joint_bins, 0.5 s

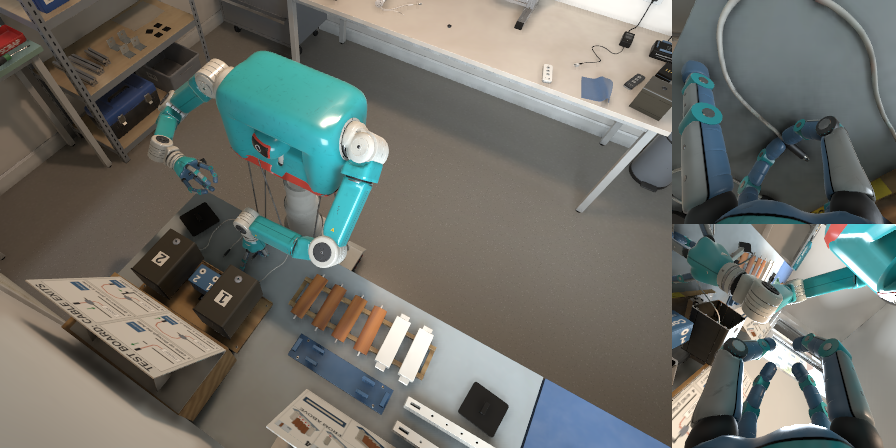R joints 0 49 -13 135 113 -49 -47, 291 -134 289, 10 99 -13, 18 11 98, 30, tips 0 -21 123, 22 0 123, 0 22 123, -21 0 123. L joints 51 14 -80 95 51 -86 -3, 302 13 -1, -1 1 -100, 5 100 1, 1, tips 0 7 111, 91 0 113, 0 -7 110, -93 0 111. Torso joints 470. Base. Camera 773 596 1337, -46 -26 -85, -51 86 2

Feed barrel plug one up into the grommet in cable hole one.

128 128 128 128 128 128 128 60 128 128 128 128 128 128 128 128 128 128 128 128 133 132 133 144 133 117 135 0 128 127 128 126 128 130 128 128 128 131 128 130 128 128 128 128
